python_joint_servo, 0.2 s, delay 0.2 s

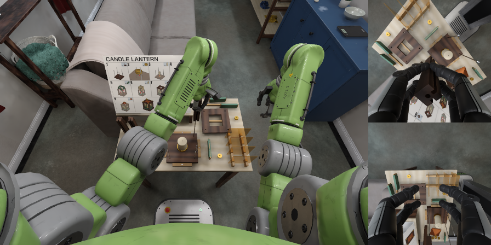R joints 20 -9 89 34 118 150 -82, 495 -348 1106, 0 0 -100, -100 -1 0, 40, tips 19 -28 147, 18 28 147, -18 28 147, -18 -28 147. L joints -31 6 80 27 123 146 109, 501 -60 1123, 1 -4 -100, -72 69 -3, 0, tips 19 6 146, 18 -7 146, -18 -9 147, -18 8 146. Torso joints 844. Base. Camera 101 -2 1674, 50 0 -87, 0 -100 0
right.servo_j([0.346, -0.164, 1.557, 0.589, 2.060, 2.619, -1.438])
right.gripper.move(0.040)
right.move_thumb(0.019, -0.028, 0.147)
right.move_index(0.018, 0.028, 0.147)
right.move_middle(-0.018, 0.028, 0.147)
right.move_ring(-0.018, -0.028, 0.147)
left.servo_j([-0.533, 0.111, 1.389, 0.480, 2.154, 2.546, 1.901])
left.gripper.move(0.000)
left.move_thumb(0.019, 0.006, 0.146)
left.move_index(0.018, -0.007, 0.146)
left.move_middle(-0.018, -0.009, 0.147)
left.move_ring(-0.018, 0.008, 0.146)
torso.move(0.844)
base.move(0.000, 0.000, 0.000)

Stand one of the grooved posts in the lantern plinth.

right.servo_j([0.346, -0.163, 1.556, 0.589, 2.060, 2.619, -1.437])
left.servo_j([-0.535, 0.102, 1.358, 0.511, 2.171, 2.521, 1.922])
left.move_thumb(0.018, -0.001, 0.143)
left.move_index(0.019, 0.005, 0.141)
left.move_middle(-0.017, 0.004, 0.141)
left.move_ring(-0.017, -0.007, 0.139)
